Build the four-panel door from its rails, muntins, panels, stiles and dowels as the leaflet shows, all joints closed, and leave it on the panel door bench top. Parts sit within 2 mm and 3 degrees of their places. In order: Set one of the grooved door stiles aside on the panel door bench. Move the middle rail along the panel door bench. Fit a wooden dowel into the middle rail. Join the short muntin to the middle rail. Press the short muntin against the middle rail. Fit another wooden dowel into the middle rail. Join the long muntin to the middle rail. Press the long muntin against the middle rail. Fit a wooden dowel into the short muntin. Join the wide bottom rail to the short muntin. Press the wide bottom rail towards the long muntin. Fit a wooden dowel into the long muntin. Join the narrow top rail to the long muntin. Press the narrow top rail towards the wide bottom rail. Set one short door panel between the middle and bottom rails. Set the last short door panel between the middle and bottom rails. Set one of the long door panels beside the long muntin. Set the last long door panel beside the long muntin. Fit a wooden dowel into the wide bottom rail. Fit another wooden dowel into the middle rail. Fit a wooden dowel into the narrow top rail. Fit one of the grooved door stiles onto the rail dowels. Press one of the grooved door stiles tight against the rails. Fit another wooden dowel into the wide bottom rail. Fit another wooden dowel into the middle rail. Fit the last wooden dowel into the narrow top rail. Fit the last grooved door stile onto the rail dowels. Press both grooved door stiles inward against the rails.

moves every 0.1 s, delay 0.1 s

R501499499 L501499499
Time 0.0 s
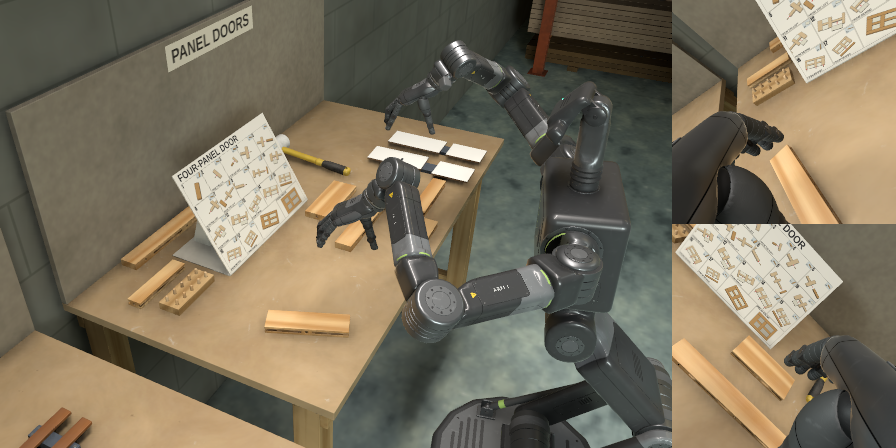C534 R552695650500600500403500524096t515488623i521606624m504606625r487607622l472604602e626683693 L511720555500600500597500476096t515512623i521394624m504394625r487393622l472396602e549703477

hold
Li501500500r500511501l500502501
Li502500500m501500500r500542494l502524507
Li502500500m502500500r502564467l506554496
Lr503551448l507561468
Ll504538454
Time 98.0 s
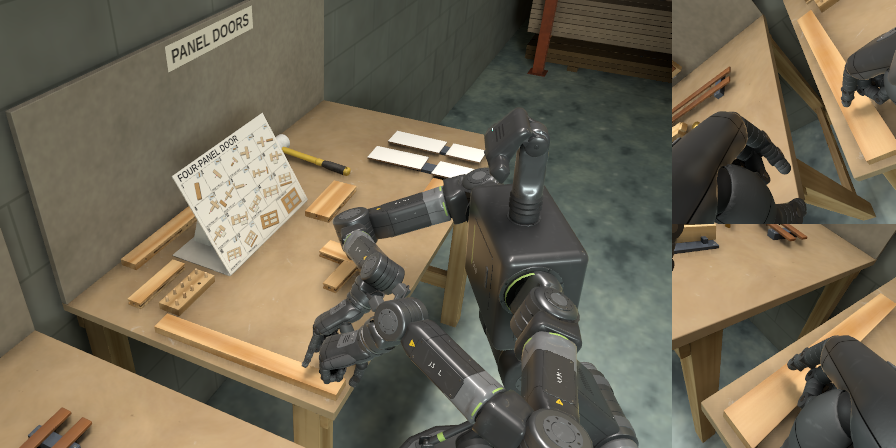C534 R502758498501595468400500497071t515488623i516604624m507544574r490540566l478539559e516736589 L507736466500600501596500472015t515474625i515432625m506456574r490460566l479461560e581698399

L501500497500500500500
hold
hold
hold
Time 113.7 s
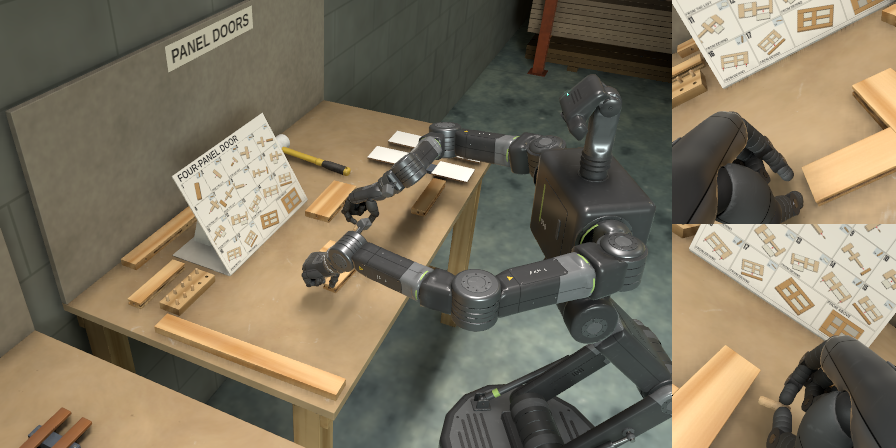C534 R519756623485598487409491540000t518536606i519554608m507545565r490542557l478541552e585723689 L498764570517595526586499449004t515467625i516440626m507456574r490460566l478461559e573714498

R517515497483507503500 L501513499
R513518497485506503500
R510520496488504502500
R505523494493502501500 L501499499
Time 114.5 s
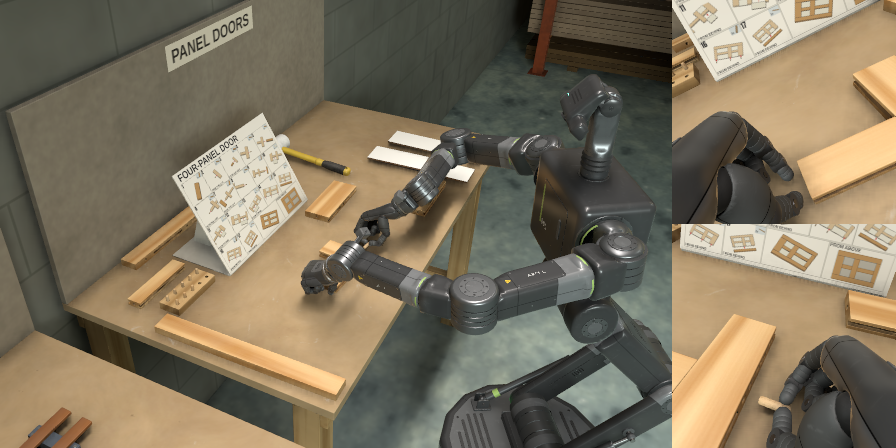C534 R525773619476588460415500552000t518536606i519554608m507545565r490542557l478541552e596733694 L497769571516595527586500449004t515467625i516440626m507456574r490460566l478461559e573717499

hold
hold
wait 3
R501498498 L501499497
hold
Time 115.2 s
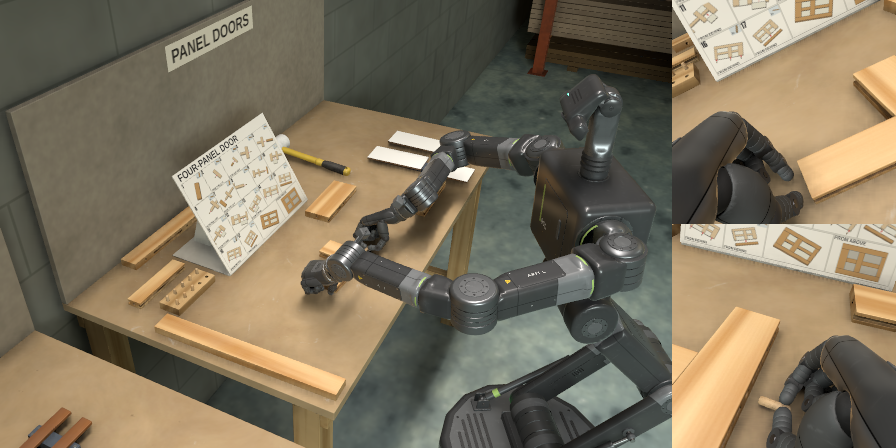C534 R525774618476588460415500552000t518536606i519554608m507545565r490542557l478541552e596734694 L498769571516595527586500449004t515467625i516440626m507456574r490460566l478461559e573717498

hold
hold
R500498498 L503500501
R499498497500499500500 L504500503
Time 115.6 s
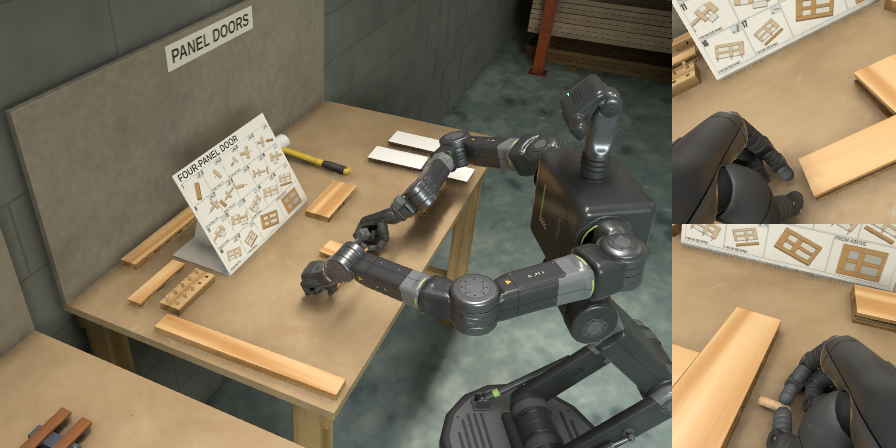C534 R525774618476588460414500552000t518536606i519554608m507545565r490542557l478541552e595734694 L498769570516595527586500449004t515467625i516440626m507456574r490460566l478461559e574717498

R498497496 L504501503
R498497496501499500500 L504500502
R499498496 L503500501
R500499497
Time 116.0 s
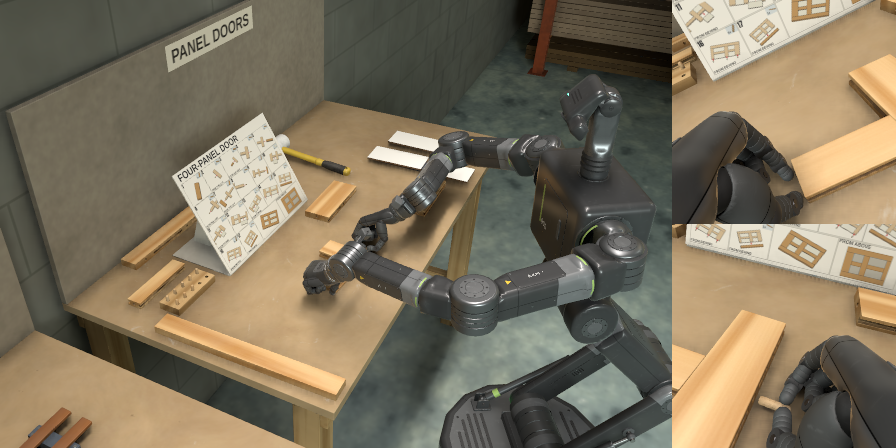C534 R524773617477589460414500551000t518536606i519554608m507545565r490542557l478541552e594734693 L499770571516595527586500449004t515467625i516440626m507456574r490460566l478461559e574717498

R500499497
R499499497
R499498496
R499498497
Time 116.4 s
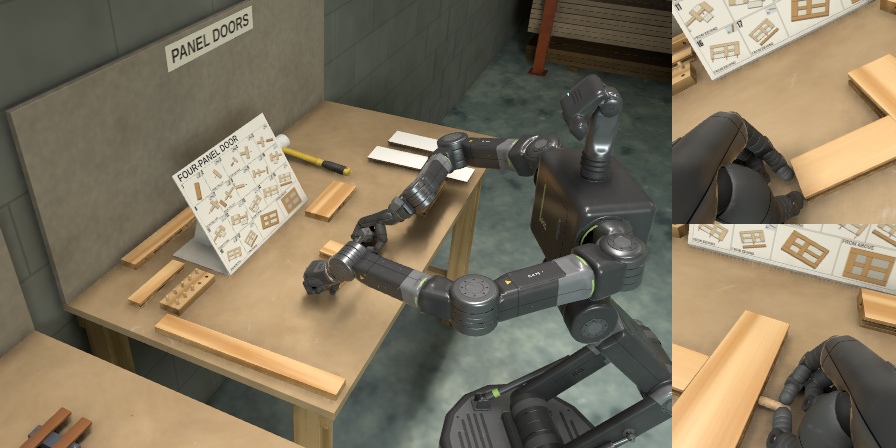C534 R523773616477589460414500551000t518536606i519554608m507545565r490542557l478541552e593734692 L499770572516595527586500449004t515467625i516440626m507456574r490460566l478461559e574717498

R500498497
R500499497
hold
hold
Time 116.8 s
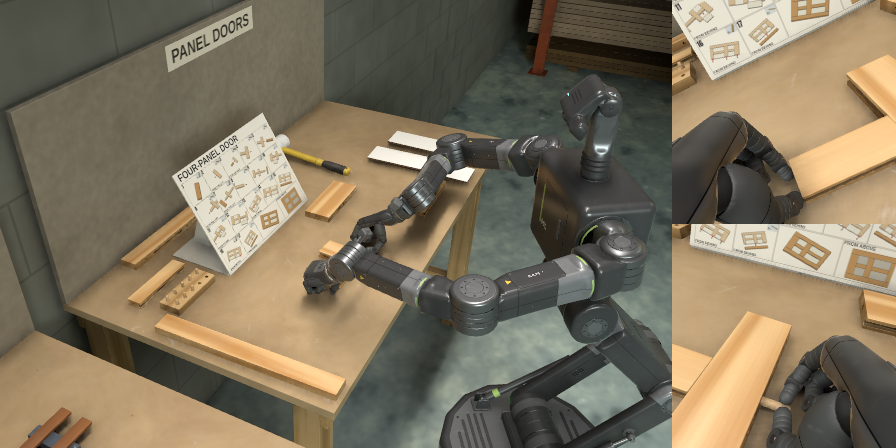C534 R523773615477589460414500551000t518536606i519554608m507545565r490542557l478541552e593734691 L499770572516595527586500449004t515467625i516440626m507456574r490460566l478461559e574717498

hold
Rt500501500i500498499
Rt500499500i500499500
Ri500501500
Rt500498500i500502500
Rt500497501i500503500
Rt500497500i499503500
Rt500492501i499510500m500499503r500500502l500499502
Rt500493500i499511500m500499506r500500504l501498505
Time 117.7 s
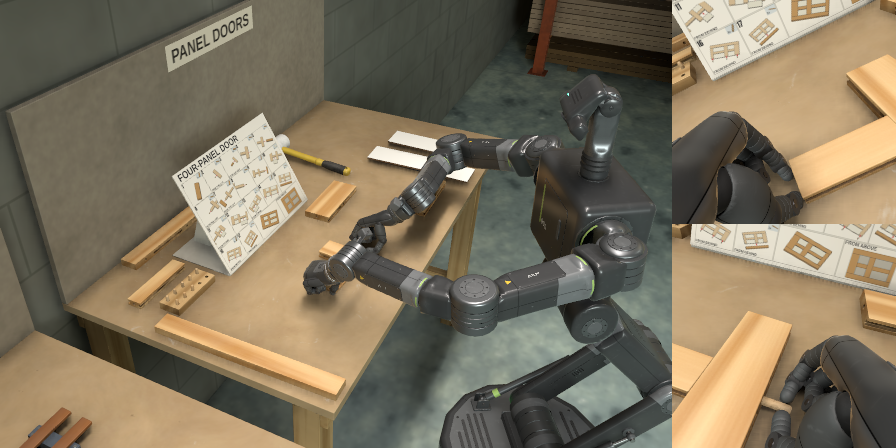C534 R523773615477589460414500551003t518532606i519556608m507545565r490542557l478541552e593735691 L499770572516595527586500449004t515467625i516440626m507456574r490460566l478461559e574717498

Rt500496500i499509500m500499507r500499503
Rm500500506r500500502l500500503
Rr500500502l500500502
Rr500500502l500499502
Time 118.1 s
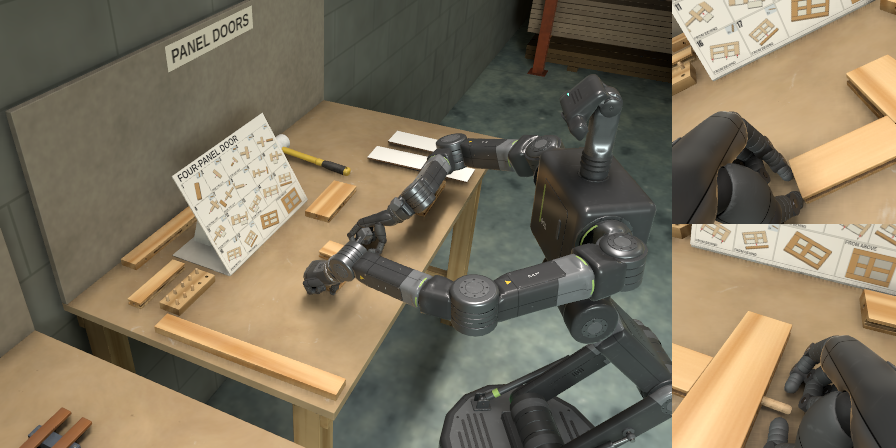C534 R523773615477589460414500551014t518526606i517567608m507544572r490541561l479540557e593735691 L499770572516595527586500449004t515467625i516440626m507456574r490460566l478461559e574717498

Rm500500501r500500502l501499503
Rr500500502l501500502
Rr500500502
hold
Rr500499501
Rr500499501
R502496501 L500499498
